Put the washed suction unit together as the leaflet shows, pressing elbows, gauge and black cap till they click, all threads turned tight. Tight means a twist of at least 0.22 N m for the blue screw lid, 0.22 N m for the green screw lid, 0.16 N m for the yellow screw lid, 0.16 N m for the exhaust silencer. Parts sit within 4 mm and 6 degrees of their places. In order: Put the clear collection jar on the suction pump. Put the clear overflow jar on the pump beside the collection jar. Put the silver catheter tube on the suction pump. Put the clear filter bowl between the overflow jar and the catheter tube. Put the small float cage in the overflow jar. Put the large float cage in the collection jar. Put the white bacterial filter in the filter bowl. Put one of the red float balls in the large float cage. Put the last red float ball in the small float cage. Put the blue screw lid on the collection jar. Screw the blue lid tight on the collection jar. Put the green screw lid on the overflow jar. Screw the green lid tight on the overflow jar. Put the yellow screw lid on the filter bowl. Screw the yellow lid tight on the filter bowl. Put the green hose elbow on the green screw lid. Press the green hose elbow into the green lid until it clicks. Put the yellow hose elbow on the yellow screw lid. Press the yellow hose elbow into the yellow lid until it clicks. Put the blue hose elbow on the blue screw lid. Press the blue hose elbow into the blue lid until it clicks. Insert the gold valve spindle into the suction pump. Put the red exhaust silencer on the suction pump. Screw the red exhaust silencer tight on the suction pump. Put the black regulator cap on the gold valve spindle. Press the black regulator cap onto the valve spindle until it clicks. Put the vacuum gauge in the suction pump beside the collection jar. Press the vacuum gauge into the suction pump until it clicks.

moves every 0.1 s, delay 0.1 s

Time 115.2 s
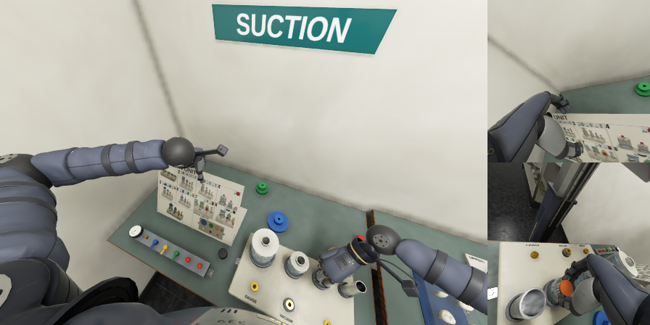C547 R570658274500600500407500464023t516525624i524563625m507563625r490543556l478542551e634580229 L463612349500600500515500401064t515493625i524414625m506414625r490459566l479461560e388563305

hold
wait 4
Rt501516496i498492498m499494498
R500499500t500508498i499496499m500497499
Rt500499500i501500500m501500500
R500499500t500498500i500501500m500502500
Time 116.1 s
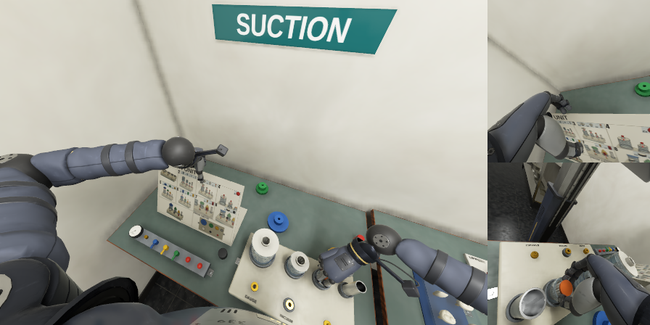C547 R570658274500600500407500464023t516525624i524564626m507563625r490543556l478542551e634580229 L463612349500600500515500401064t515493625i524414625m506414625r490459566l479461560e388563305

Rt500497500i500503500m500503500
Rt500497500i500504500m500504500
Rt500493500i500510500m500510500r500498502l500499502
Rt500496500r500499503l500499503
Ri499506500r500498506l501498506
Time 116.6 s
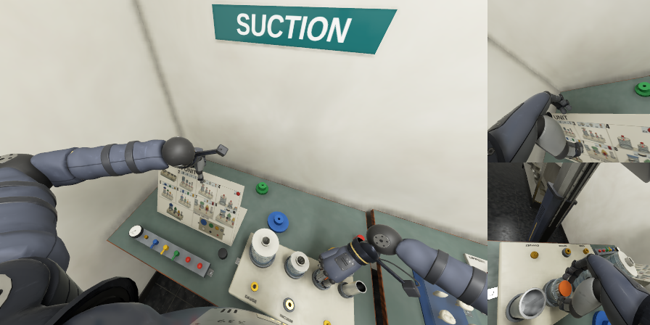C547 R570658274500600500407500464034t515520625i525569626m507569625r490543556l478542551e634580229 L463612349500600500515500401064t515493625i524414625m506414625r490459566l479461560e388563305

Rr500499504l501499503
Rl500500502
R500498500t500501500m499500500r500500502l500500502 L500501499500501500500t500497499i500505500m500504500
R500491500 L500506493500507500500t500489499i500513500m500512500
R500483501500501500500r500500502 L499512486500515500500t500488500m500512500
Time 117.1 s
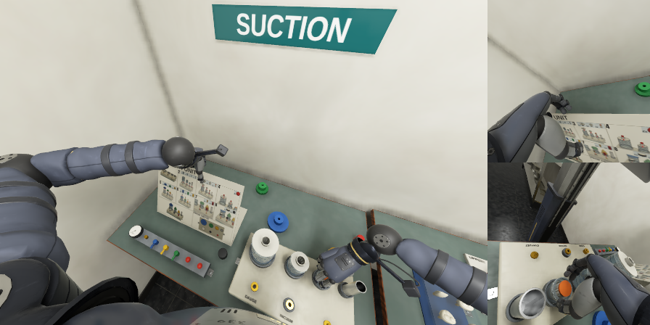C547 R570657274500600500407500464042t515518624i524575626m507575625r490541562l478540556e634580228 L463612349500600500515500401062t515492624i524415625m506414625r490459566l479461560e388563304

R501477504500505500500r500500502l500500502 L498518479500524500500t500498500i500501500m500501500
R502472511500510500500r500500502 L497522474500531500500t500493500i500502500m500501500r500500499l500500499
R504469524501518500500 L497524472500535500500t500497500i500503500m500504500r500501500l501500500
R507467534500525500500r500499501 L498523473500536499500m500505500
R509467540500529501500r500499501l501499501 L499523475500536499500t500499500i500501500m500501500
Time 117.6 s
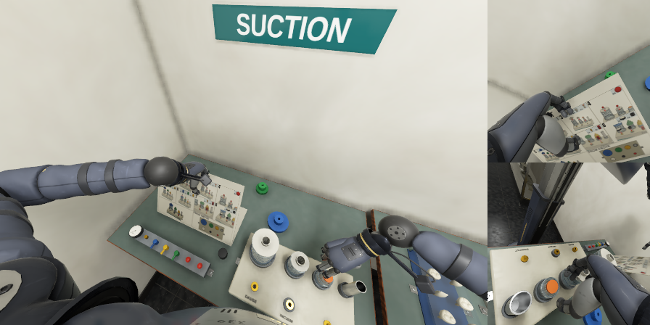C547 R571644280500600500402500478042t515518624i524575626m506575625r490541565l478540559e636574227 L462622338499600500469500405040t515480624i524426625m506424625r490459565l479461559e378562292

R509468542500531501500 L499523475500537500500t500491499i500503500m500503499r500500499l500500499
R509469544500533500500 L498522476499537500500t500499500i500500501m500501500r500499500l499500500
R509470544500533500500 L497521476499537500500t500493499i499504500m500505499r500499499l500500499
R509471543500532500500 L498520478500536499500t500503501i500499500m500500501r500500501l500500501
R509473542500531500500 L499520479500535499500
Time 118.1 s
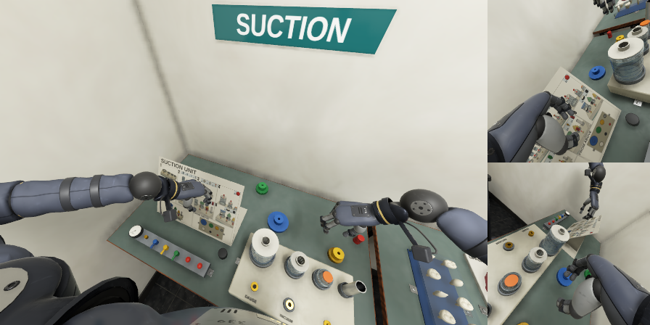C547 R576627303500600500407500536042t515518624i524575626m506575625r490540566l479539560e637569229 L461634324499600499416499446032t515476624i524429626m506429625r490459565l478461559e372559282

R508474541501528500500 L499520479500536500500e504501509
R507476538501524500500 L499520477500537500500t500502500m500499500
R506481530500518500500 L498520477500537500500
R504487520500512500500 L498521476500537500500
R502493510500506500500 L499521477500537499500
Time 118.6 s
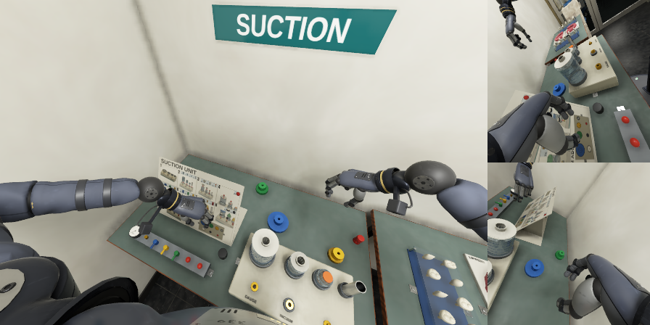C547 R580615322500600500431500573042t515518624i524575626m506575625r490540566l479539560e636571237 L460644314500600500400500503035t515478625i524428625m506428626r490460566l478461560e374562285

L499522477500537500500
L498522476500537500500e516515520
L498523476500537500500e518515521
L499524477500537500500e521515523
L499526477500536500500
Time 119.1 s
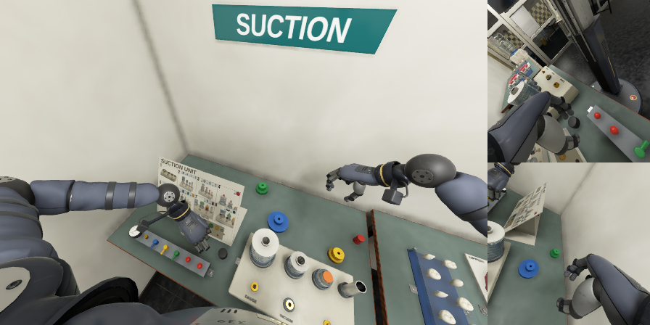C547 R581612326500600500437500578042t515518624i524575626m506575625r490540566l479539560e636572239 L459657300500600500430500571036t515479624i524428625m506428625r490460566l478461560e381569295

L498526478500534500500
L498526479500531500500
L499522485500524501500
L500517491500517501500
L500509496500509500500
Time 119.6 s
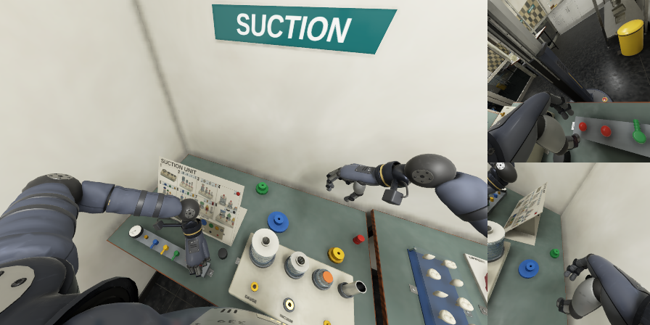C547 R581612326500600500437500578042t515518624i524575626m506575625r490540566l479539560e636572239 L458671289500600500481500598036t515479624i524428625m506428625r490460566l478461560e393579304

L500503499
hold
hold
hold
L499506500
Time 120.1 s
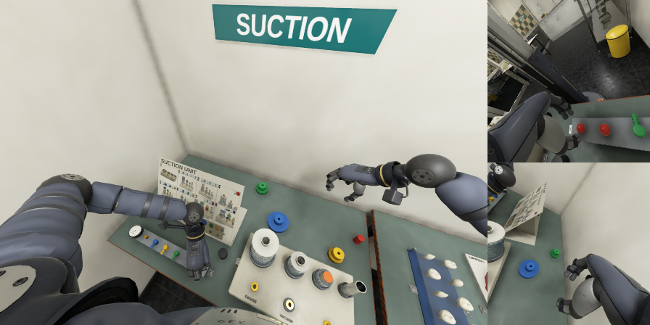C547 R581612326500600500437500578042t515518624i524575626m506575625r490540566l479539560e636572239 L458673288500600500489500599036t515479624i524428625m506428625r490460566l478461560e396581306

L498512500
L499516500e506506502
L500517500e507506503
L500515500
L500512500
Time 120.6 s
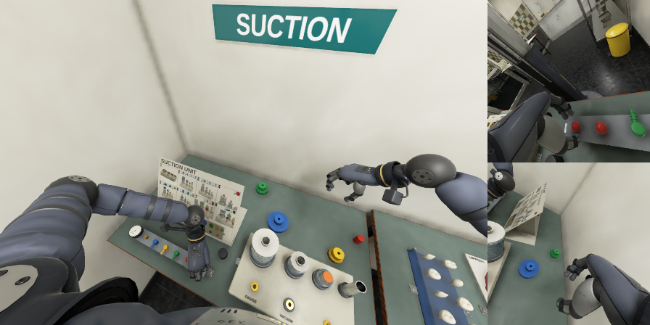C547 R581612326500600500437500578042t515518624i524575626m506575625r490540566l479539560e636572239 L458680288500600500489500599036t515479624i524428625m506428625r490460566l478461560e398583306

L500507500
hold
hold
Lt500495500i500504500m500505500
Li500505500
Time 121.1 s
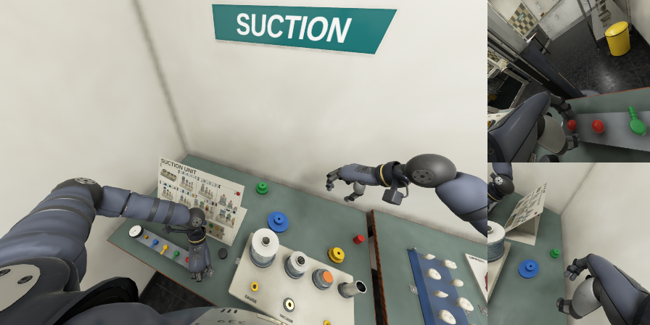C547 R581612326500600500437500578042t515518624i524575626m506575625r490540566l479539560e636572239 L458683288500600500489500599035t515479624i524428625m506428625r490460566l478461560e399585306

Lt500495500i500505500m500505500
Lt500495500i500505500m500505500
Lt500496500i500505500m500505500
Lt500496500i500505500m500505500
Lt500496500i500505500m500506500
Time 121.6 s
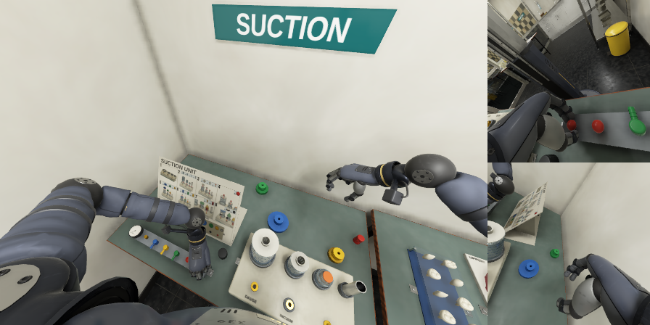C547 R581612326500600500437500578042t515518624i524575626m506575625r490540566l479539560e636572239 L458683288500600500489500599019t515471624i524436625m506437626r490460566l478461560e399585306

Lt500495500i500505500m500505500
Lt500500499i500505500m500501500
Lt500496498i499502499m500502498l500500499
Lt501491497i499503498m500504497r500500497l501500498
Li499502499m500504498l501500497
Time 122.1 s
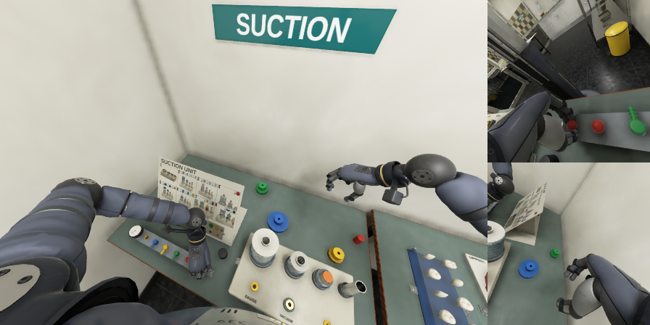C547 R581612326500600500437500578042t515518624i524575626m506575625r490540566l479539560e636572239 L458683288500600500489500599015t515471624i524440626m506440625r490460566l478461559e399585306

L500499500t500493499m500503500r500500497
L500493500r500500497l500500497
L500486500m500504499r500500497
L501478500500501500500r500500497l500500498
L503471500500502500500r500499498l500499498
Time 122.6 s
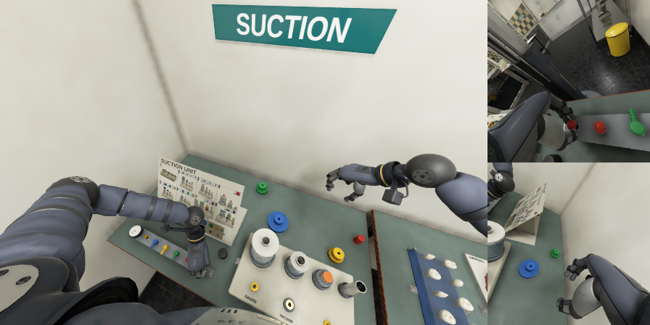C547 R581612326500600500437500578042t515518624i524575626m506575625r490540566l479539560e636572239 L458679288500600500489500599015t515470624i524440626m507440626r490460561l479461555e398583306

L507461501500503500500t501493498r500499498
L513455502500503500500t501492498
L520454503500504500500i499504499m499504498r499499498l500499499e507483513
L526456503500504501500t500491498m499505498l500499498e515485518
L532460505500505501500r500499498e523490521
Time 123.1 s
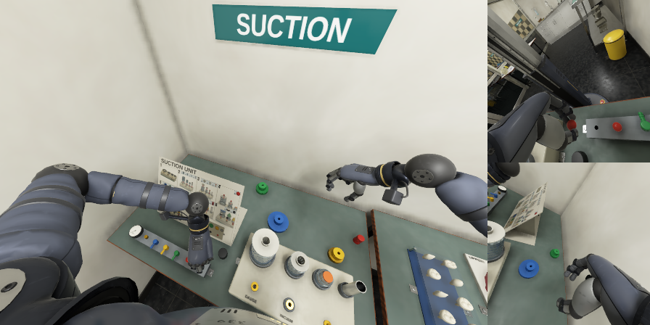C547 R581612326500600500437500578042t515518624i524575626m506575625r490540566l479539560e636572239 L465657289500600500495500600014t515469624i523440626m506440626r490459558l478459553e397575309

L537465506500505500500i500504498e529493523
L541469506499505500500r500499499l500499499e536495524
L544472506499505500500e541495524
Re501496500 L547475507500505500500
L549477507500505500500
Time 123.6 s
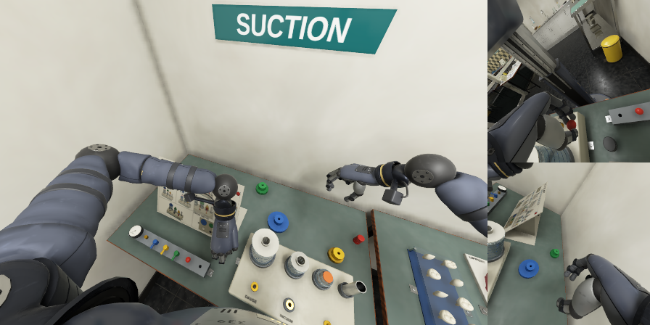C547 R581612326500600500437500578042t515518624i524575626m506575625r490540566l479539560e636572239 L486639292500600500505500600014t515469624i524440625m506440626r490458556l478458551e414571321

L551479507500504500500
L550481507500504500500
L547484507500504499500
L543490506500504499500e544494505
L531498505e534497502
